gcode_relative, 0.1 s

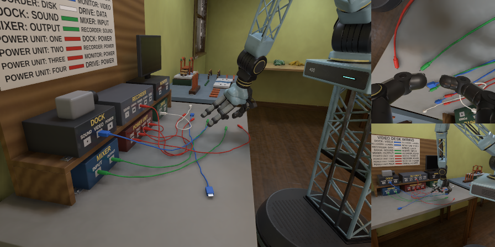R 520 -66 82, 10 -37 -92, 95 32 -2, 20, tips 0 -22 158, 30 125 157, 0 21 160, -30 125 157. Camera 847 884 421, -12 -93 -35, -99 12 2

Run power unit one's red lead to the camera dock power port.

G91 G1 X-18.9 Y-13.9 Z-6.0 A0.3 B-1.1 C-1.1 S19.7
